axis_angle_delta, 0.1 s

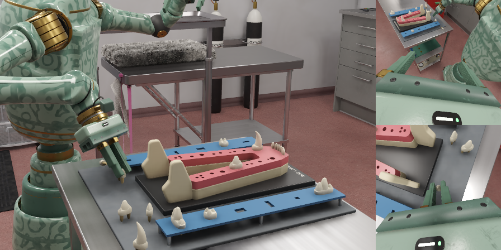R 347 -594 60, 51 -32 -79, -55 -83 -2, 13. L 433 133 342, -18 -82 -54, -96 26 -8, 110. Base. Camera 550 -1647 531, -5 94 -32, 100 5 1

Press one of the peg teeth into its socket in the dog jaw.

right position: 2.3 0.2 4.6; rotation: 0.00 0.01 -1.00 2.5; gripper: 0.0
left position: 0.0 0.0 0.0
base: 0.0 0.0 0.0
